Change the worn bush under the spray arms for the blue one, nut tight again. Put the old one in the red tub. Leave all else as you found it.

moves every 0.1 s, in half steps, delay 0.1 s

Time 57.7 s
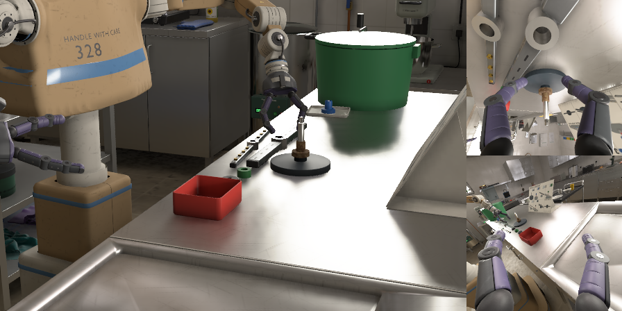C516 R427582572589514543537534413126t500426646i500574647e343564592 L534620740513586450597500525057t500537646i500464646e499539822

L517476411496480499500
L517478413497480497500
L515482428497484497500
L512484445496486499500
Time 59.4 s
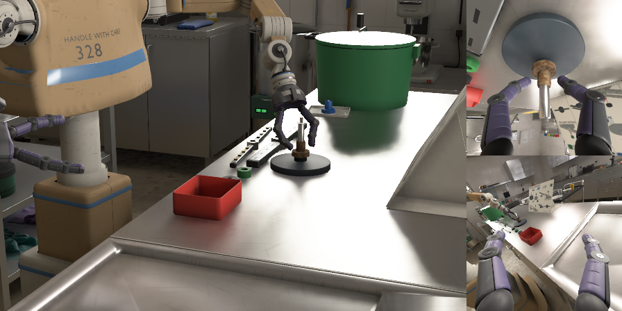C516 R426582572589514544537534413126t500426646i500574647e343564592 L540623713523584450591500542042t500530646i500470646e513541798

L499496501t500496500i500504500
Lt500496500i500504500
Lt500496500i500504500
Lt500496500i500504500
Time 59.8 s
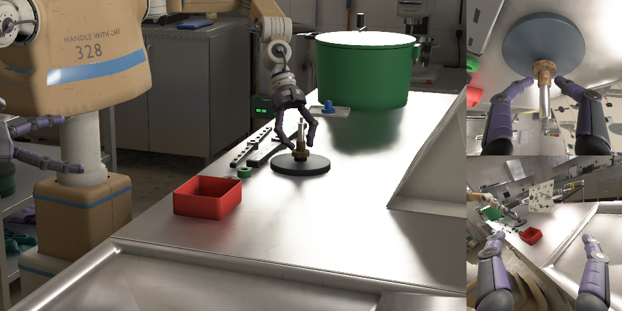C516 R426582572589514544537534414126t500426646i500574647e343564592 L540623713523584450591500542032t500524646i500475646e513541798

Lt500496500i500504500
Lt500496500i500504500
Lt500496500i500504500
Lt500496500i500504500
Lt500496500i500504500
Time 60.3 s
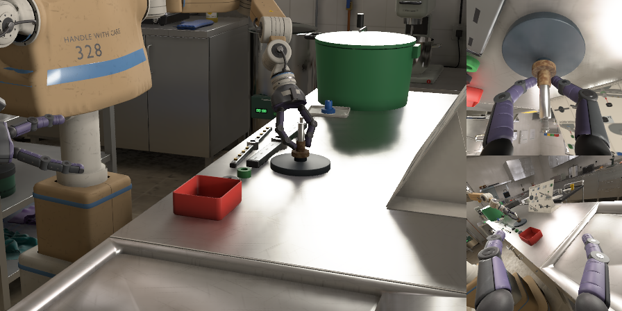C516 R426582572589514544537534413126t500426646i500574647e343564592 L540623713523584450591500542021t500519646i500481646e513541798

Lt500498499i500503499
Lt500492497i500512496
Lt500487494i500520491
Lt500485494i500523490
